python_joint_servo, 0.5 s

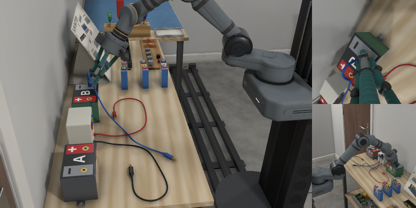R joints 31 -20 36 89 29 31 -33, 762 -109 123, 56 17 -81, -16 -94 -30, 19. Torso joints 683. Base. Camera 666 1132 777, -11 -84 -53, -99 12 1
arm.servo_j([0.543, -0.355, 0.636, 1.556, 0.507, 0.536, -0.581])
arm.gripper.move(0.019)
torso.move(0.683)
base.move(0.000, 0.000, 0.000)

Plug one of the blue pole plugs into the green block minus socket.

arm.gripper.move(0.034)
